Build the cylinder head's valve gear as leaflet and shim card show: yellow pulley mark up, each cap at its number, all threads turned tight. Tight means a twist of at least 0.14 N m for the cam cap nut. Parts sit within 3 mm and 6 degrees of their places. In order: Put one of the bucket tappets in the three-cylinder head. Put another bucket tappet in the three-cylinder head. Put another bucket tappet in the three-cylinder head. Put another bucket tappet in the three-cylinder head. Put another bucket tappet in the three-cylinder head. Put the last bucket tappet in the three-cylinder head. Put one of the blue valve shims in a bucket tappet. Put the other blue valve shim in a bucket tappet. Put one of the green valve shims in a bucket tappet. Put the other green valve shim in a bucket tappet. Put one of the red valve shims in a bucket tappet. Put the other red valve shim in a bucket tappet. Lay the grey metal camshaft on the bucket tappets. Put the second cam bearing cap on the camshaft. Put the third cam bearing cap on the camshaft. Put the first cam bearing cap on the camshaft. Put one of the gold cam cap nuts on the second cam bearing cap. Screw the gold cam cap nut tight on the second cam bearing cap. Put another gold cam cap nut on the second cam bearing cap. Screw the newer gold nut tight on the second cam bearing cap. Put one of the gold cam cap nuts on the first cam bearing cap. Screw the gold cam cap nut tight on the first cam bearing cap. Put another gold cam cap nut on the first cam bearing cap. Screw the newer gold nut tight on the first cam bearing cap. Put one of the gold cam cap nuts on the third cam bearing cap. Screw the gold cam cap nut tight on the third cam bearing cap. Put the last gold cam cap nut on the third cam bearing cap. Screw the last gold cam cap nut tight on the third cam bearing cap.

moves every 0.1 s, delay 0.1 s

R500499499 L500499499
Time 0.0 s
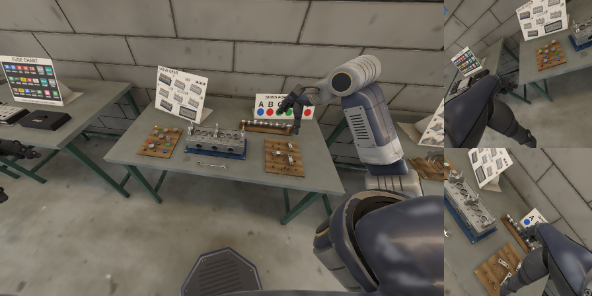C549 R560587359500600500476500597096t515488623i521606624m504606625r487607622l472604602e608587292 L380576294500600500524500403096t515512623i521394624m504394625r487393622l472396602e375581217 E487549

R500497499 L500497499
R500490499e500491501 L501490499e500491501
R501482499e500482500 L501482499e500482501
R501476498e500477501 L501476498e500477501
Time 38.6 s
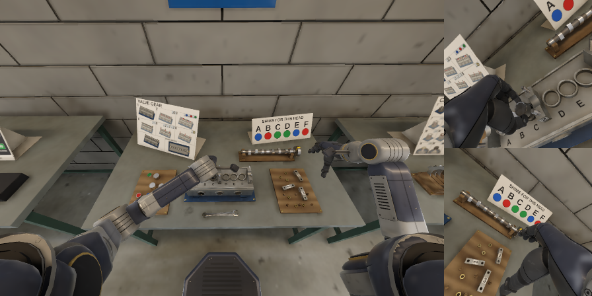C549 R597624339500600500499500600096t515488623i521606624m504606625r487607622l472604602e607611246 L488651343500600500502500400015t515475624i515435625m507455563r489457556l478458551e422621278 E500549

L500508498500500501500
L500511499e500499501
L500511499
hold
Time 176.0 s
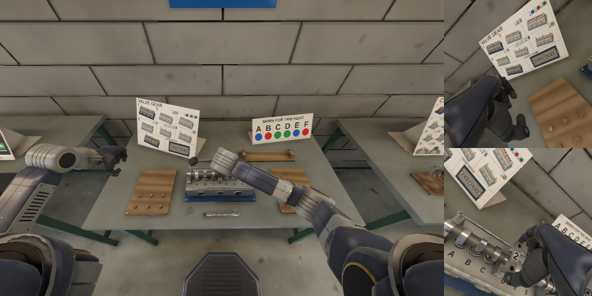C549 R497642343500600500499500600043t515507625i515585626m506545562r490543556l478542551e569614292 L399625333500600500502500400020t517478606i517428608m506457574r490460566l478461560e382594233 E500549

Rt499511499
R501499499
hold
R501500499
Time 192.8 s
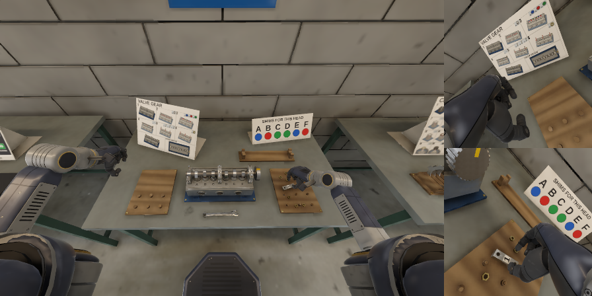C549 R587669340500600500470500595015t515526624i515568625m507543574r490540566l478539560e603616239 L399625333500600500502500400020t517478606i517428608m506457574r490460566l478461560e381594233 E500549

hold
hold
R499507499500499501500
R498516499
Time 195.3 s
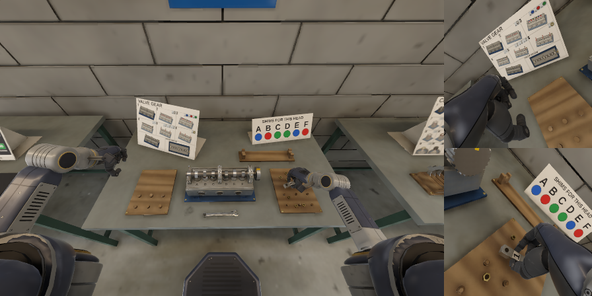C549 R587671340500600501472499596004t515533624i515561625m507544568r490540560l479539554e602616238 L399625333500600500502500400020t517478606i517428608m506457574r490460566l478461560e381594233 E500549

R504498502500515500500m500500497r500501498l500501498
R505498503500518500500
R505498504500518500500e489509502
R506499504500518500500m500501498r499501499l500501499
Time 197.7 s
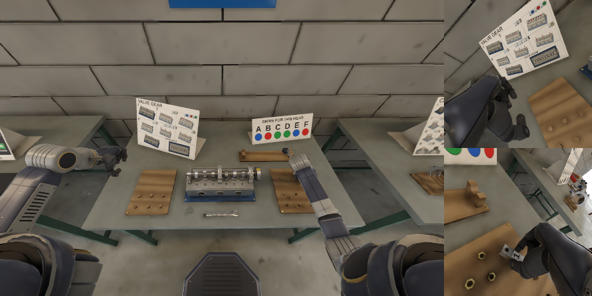C549 R602676351500600500590500543005t515533624i515561625m507545563r490543556l478542551e586625261 L399625333500600500502500400020t517478606i517428608m506457574r490460566l478461560e381594233 E500549

R500506499
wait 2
Rt501511497i501490497
R501500499t500504499i500497499
Rt500499500i500501500
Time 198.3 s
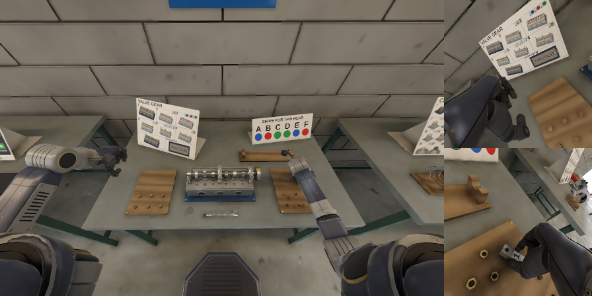C549 R602678351500600500590500543005t515533624i515561625m507545563r490543556l478542551e585625260 L399625333500600500502500400020t517478606i517428608m506457574r490460566l478461560e381594233 E500549

Rt500498500i500502500
Rt500497500i500503500
Rt500496500i500504500
Rt500493500i500506500m500499505r500498504l500498504
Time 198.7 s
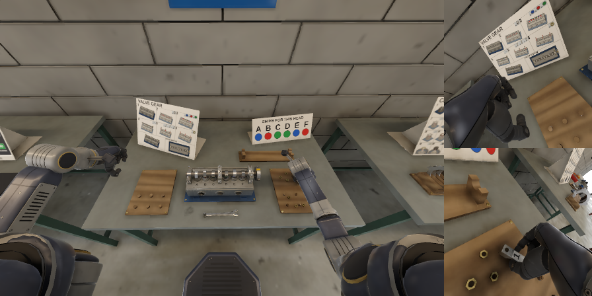C549 R602678351500600500590500543009t515531624i515564625m507545563r490543556l478542551e585625260 L399625333500600500502500400020t517478606i517428608m506457574r490460566l478461560e381594233 E500549

Rt500494500m500499506r500499504l500499503
Rm499500506r500498506l501498505
Rm499500506r500500504
R500498499m500500505r500500503l500500502
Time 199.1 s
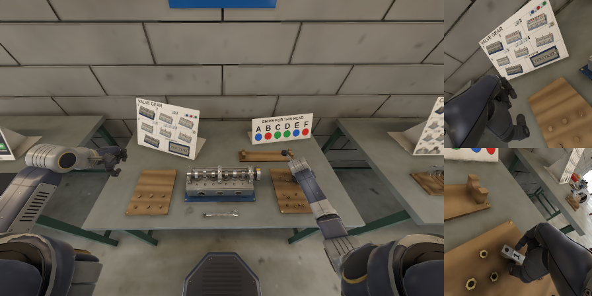C549 R602679351500600500590500543018t515524624i515570625m507544569r490541560l478540554e585625260 L399625333500600500502500400020t517478606i517428608m506457574r490460566l478461560e381594233 E500549

R500491500r500500502l500500502
R500483500m500500502r500500502
R500481499r500500502l500500502e506497503
R501483499
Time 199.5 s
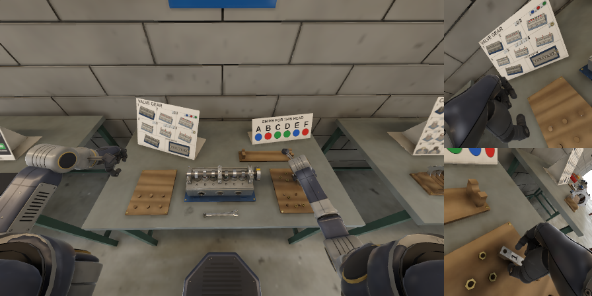C549 R602675351500600500590500543018t515524624i515570625m507544574r490541564l478539557e586625261 L399625333500600500502500400020t517478606i517428608m506457574r490460566l478461560e381594233 E500549

R501490499r500499501l501500501
R500496499r500499501
R500499499
Rl500500501
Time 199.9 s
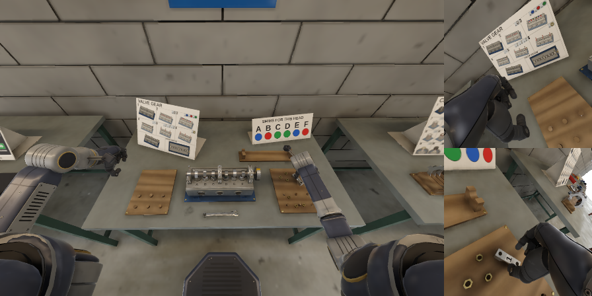C549 R602670351500600500590500543018t515524624i515570625m506543574r490540566l479540559e587624261 L399625333500600500502500400020t517478606i517428608m506457574r490460566l478461560e381594233 E500549

Rt500495500i499504500
R500499499500497500500t500487500i499513500
R500498499500494500500t500480500i500520500
R501498499500489500500t500481500i500519500
R501498499500485500500
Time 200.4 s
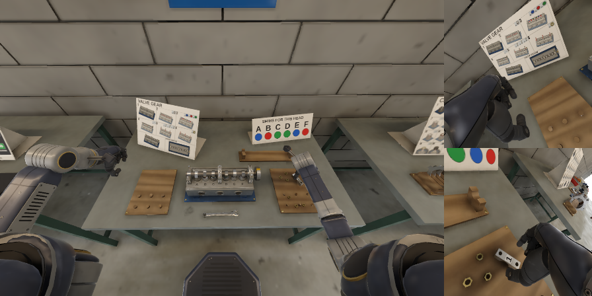C549 R602670351500600500588500547037t515512625i515583626m506543574r490540566l479539560e588624260 L399625333500600500502500400020t517478606i517428608m506457574r490460566l478461560e381594233 E500549

R500497498500483500500
R500496499500482500500e505499487
R501496499501482500500e507498488
R502496499501482500500
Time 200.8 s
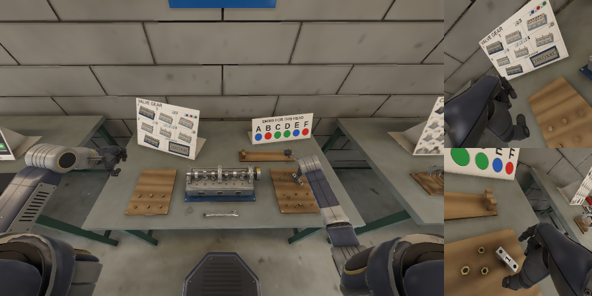C549 R602669351500600500574500567054t515499625i515594625m506543574r490540566l479539560e589625255 L399625333500600500502500400020t517478606i517428608m506457574r490460566l478461560e381594233 E500549

R501496499500482500500
R500497499500482500500
R500497499500482500500
R501497499500482500500
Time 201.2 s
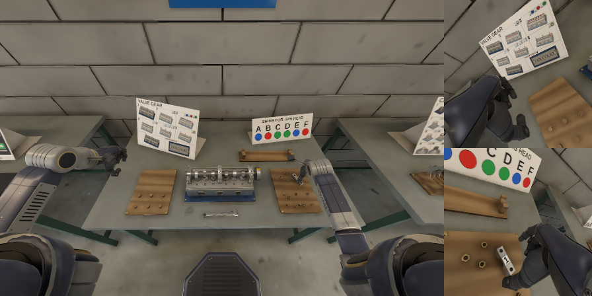C549 R602667351500600500553500585054t515499625i515594625m506543574r490540566l479539560e592624250 L399625333500600500502500400020t517478606i517428608m506457574r490460566l478461560e381594233 E500549

R501497499500482501500
R500498499500482501500e515490496
R501497499500483500500
R501498499500483500500
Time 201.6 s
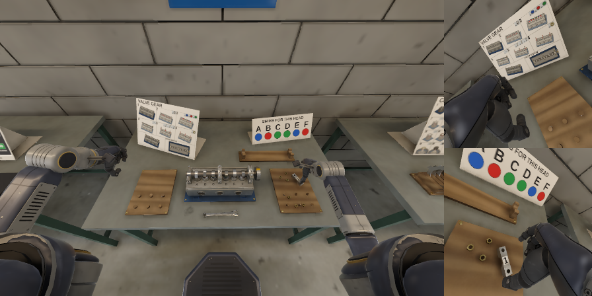C549 R602666351500600500527500596054t515499625i515594625m506543574r490540566l479539560e597621248 L399625333500600500502500400020t517478606i517428608m506457574r490460566l478461560e381594233 E500549

R500498499500482501500
R500498499500482500500
R501498499500482500500
R501499499500482500500e513487504
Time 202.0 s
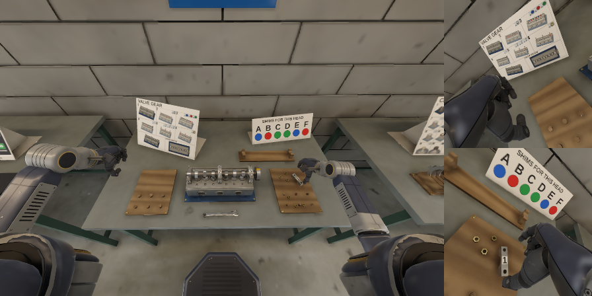C549 R602665351500600500501500600054t515499625i515594625m506543574r490540566l479539560e602616248 L399625333500600500502500400020t517478606i517428608m506457574r490460566l478461560e381594233 E500549

R500499499501482500500
R500499499500482501500
R500498499500483501500
R500499499501485500500
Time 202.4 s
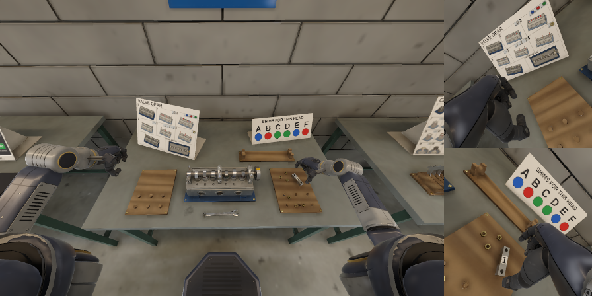C549 R602665351500600500474500596054t515499625i515594625m506543574r490540566l479539560e607611250 L399625333500600500502500400020t517478606i517428608m506457574r490460566l478461560e381594233 E500549

R501501499500489500500
R501505499500494500500
R500510499500497500500
R500514499
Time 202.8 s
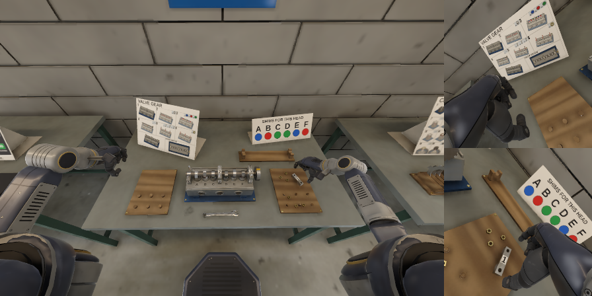C549 R602666351500600500458500591054t515499625i515594625m506543574r490540566l479539560e608610252 L399625333500600500502500400020t517478606i517428608m506457574r490460566l478461560e381594233 E500549

R500509499
hold
R500500499
hold
hold
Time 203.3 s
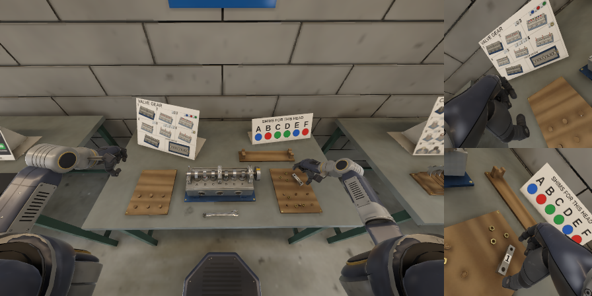C549 R602670351500600500457500590054t515499625i515594625m506543574r490540566l479539560e606611253 L399625333500600500502500400020t517478606i517428608m506457574r490460566l478461560e381594233 E500549

R500499499
hold
R499499499
hold
R500499499
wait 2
R500508499
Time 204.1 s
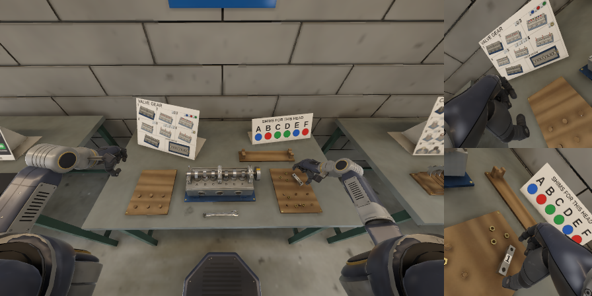C549 R602670351500600500457500590054t515499625i515594625m506543574r490540566l479539560e606611253 L399625333500600500502500400020t517478606i517428608m506457574r490460566l478461560e381594233 E500549

R499516499e497503502
R499519499e497503503
R499516499
R499510499
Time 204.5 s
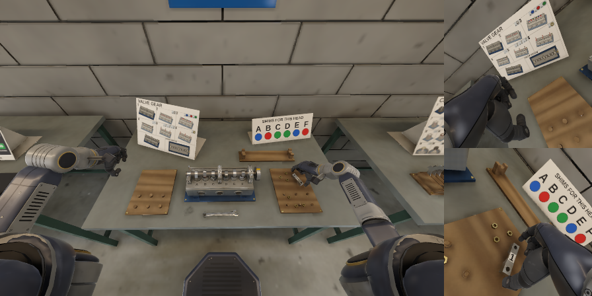C549 R602676351500600500457500590054t515499625i515594625m506543574r490540566l479539560e605612254 L399625333500600500502500400020t517478606i517428608m506457574r490460566l478461560e381594233 E500549

hold
hold
hold
Rt500504500i500495500
hold
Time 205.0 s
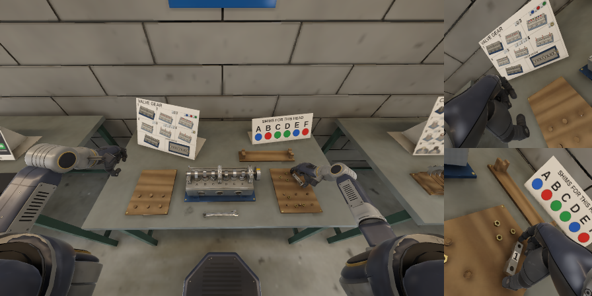C549 R602678351500600500457500590054t515499625i515594625m506543574r490540566l479539560e605613254 L399625333500600500502500400020t517478606i517428608m506457574r490460566l478461560e381594233 E500549

Rt500504500i500495500
Rt500504500i500495500
Rt500504500i500495500
Rt500504500i500495500
Rt500501500i500499500
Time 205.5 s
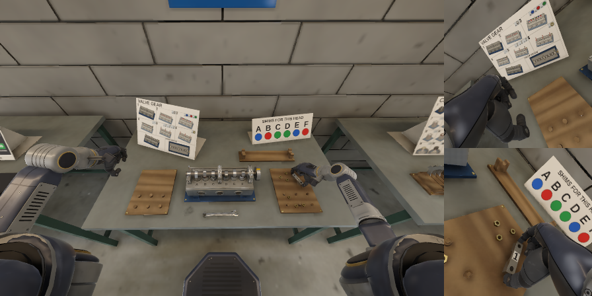C549 R602678351500600500457500590044t515505624i515586625m506543574r490540566l479539560e605613254 L399625333500600500502500400020t517478606i517428608m506457574r490460566l478461560e381594233 E500549

Rt500505500i500495500m500500499r500500499l500500499
Rt501510500i501490500m500500497r500500497l500500497
Rt501512500i501488500l501500497
R500495499m500500497r500500497
R500487499t500513499i501488499m500500497r500500497l501501498
R496478499500501500500m500500497l500500498
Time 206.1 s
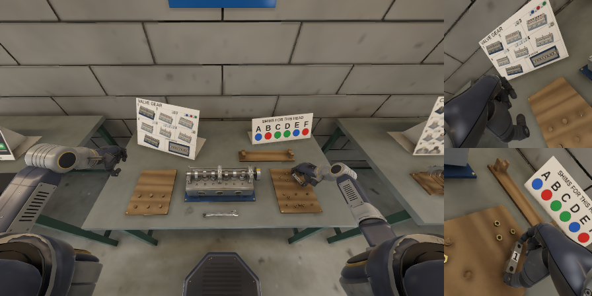C549 R602678351500600500457500590043t515506624i515585626m506544571r490540563l479540557e605613254 L399625333500600500502500400020t517478606i517428608m506457574r490460566l478461560e381594233 E500549

R489472498t500512500m500500497r500500497l500500498
R478470497500502500500m500500497r500500497l500500498
R466470497500503501500e503498494
R458471497500504501500m500500497r500501498l500501498e501498497
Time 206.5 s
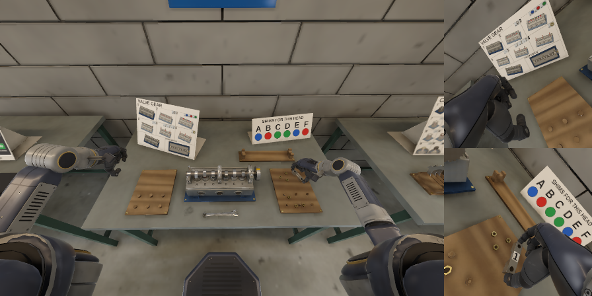C549 R597667351500600500459500591043t515506624i515584625m506544567r490540559l479540554e606612251 L399625333500600500502500400020t517478606i517428608m506457574r490460566l478461560e381594233 E500549

R455471497500504500500e499500501
R454470497500504500500e498501506
R455470497500504500500m500501498r499501499l500501498e498501511
R455470497500504500500e498500516
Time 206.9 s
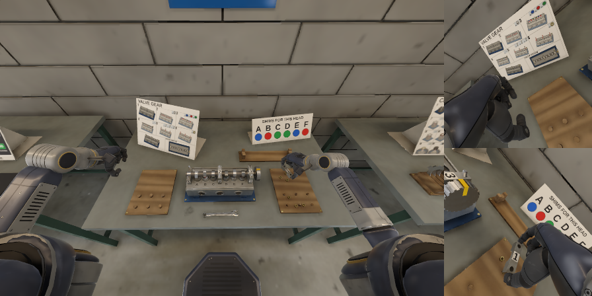C549 R578654350500600500464500593043t515506624i515584625m506544564r491541558l479541552e606612251 L399625333500600500502500400020t517478606i517428608m506457574r490460566l478461560e381594233 E500549

R455470497500504501500e497498520
R456471496500504501500t501513500r500501499
R458472496500504500500
R463477497500503500500
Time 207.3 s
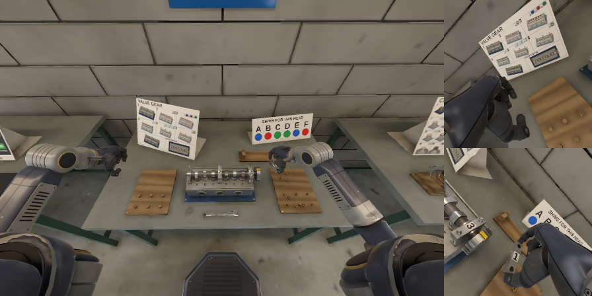C549 R558641349500600500470499595043t515506625i515584625m506545563r490542557l478542551e605612259 L399625333500600500502500400020t517478606i517428608m506457574r490460566l478461560e381594233 E500549

R471484498
R472490498500501500500
R466495497500502500500e489497525
R457498496500504500500e484498529
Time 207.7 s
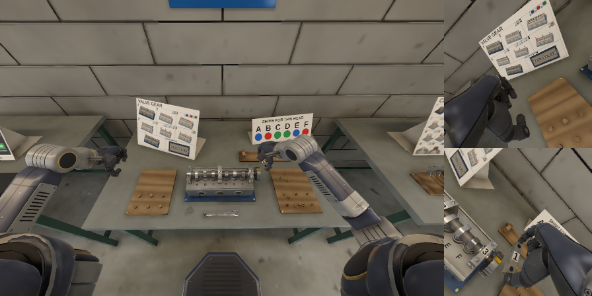C549 R543634348500600500473500596043t515506625i515584625m506545563r490542556l478542551e601611269 L399625333500600500502500400020t517478606i517428608m506457574r490460566l478461560e381594233 E500549

R451498496500505500500e476499533
R447498496500505501500e470499535
R446499496500505500500e466497536
R447498496500504500500e463495535
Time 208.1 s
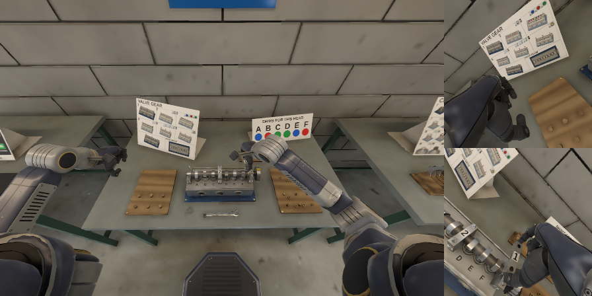C549 R522633346500600500480500598043t515506625i515584625m506545563r490542556l478542551e592610283 L399625333500600500502500400020t517478606i517428608m506457574r490460566l478461560e381594233 E500549

R448498496500504500500e460493532
R447499496500505500500e457492529
R447498496501505501500e454491525
R447498496501504501500e452490521
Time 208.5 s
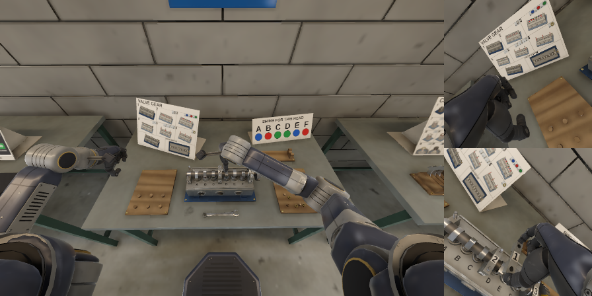C549 R499632345500600500487500599043t515506625i515584625m506545563r490542556l478542551e574607297 L399625333500600500502500400020t517478606i517428608m506457574r490460566l478461560e381594233 E500549

R448498496500504500500e450488517
R449498496500504500500e450486513
R451498495501504501500e451486509
R459502496501504501500e459489504
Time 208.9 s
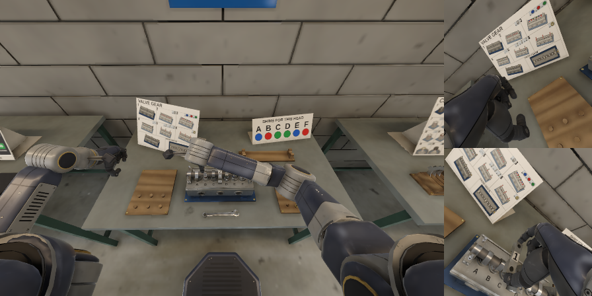C549 R475632343501600500494500600043t515506625i515584625m506545563r490542556l478542551e552602305 L399625333500600500502500400020t517478606i517428608m506457574r490460566l478461560e382594233 E500549

R471509497
R483514498500501500500
R494517498
R500514499
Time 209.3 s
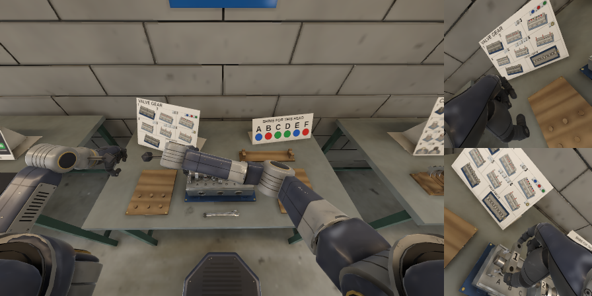C549 R461636342501600500498500600043t515506625i515584625m506545563r490542556l478542551e539599305 L399625333500600500502500400020t517478606i517428608m506457574r490460566l478461560e382594233 E500549

R501507499
hold
hold
hold
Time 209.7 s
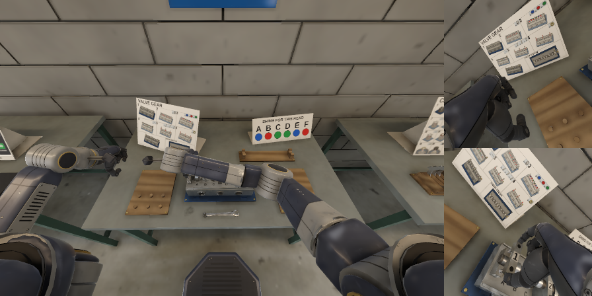C549 R461640342500600500498500600043t515506625i515584625m506545563r490542556l478542551e539600304 L399625333500600500502500400020t517478606i517428608m506457574r490460566l478461560e382594233 E500549

hold
hold
R503499499
hold
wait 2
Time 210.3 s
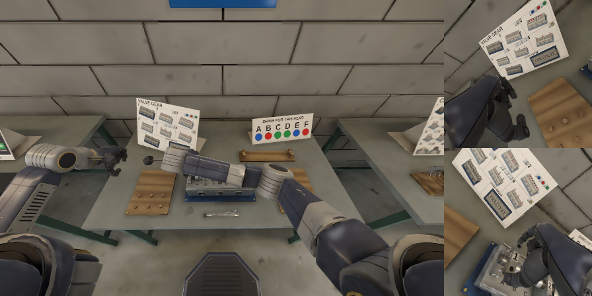C549 R461639342500600500498500600043t515506625i515584625m506545563r490542556l478542551e539601304 L399625333500600500502500400020t517478606i517428608m506457574r490460566l478461560e382594233 E500549

R501502499500501501500
R501505499
R501507499
R501506499
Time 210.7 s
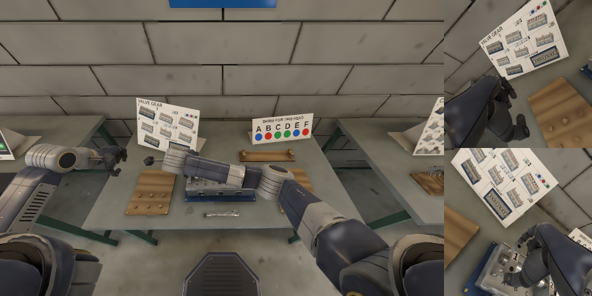C549 R461641342500600500499500600043t515506625i515584625m506545563r490542556l478542551e539601304 L399625333500600500502500400020t517478606i517428608m506457574r490460566l478461560e382594233 E500549

hold
hold
hold
R501505499
R501511499
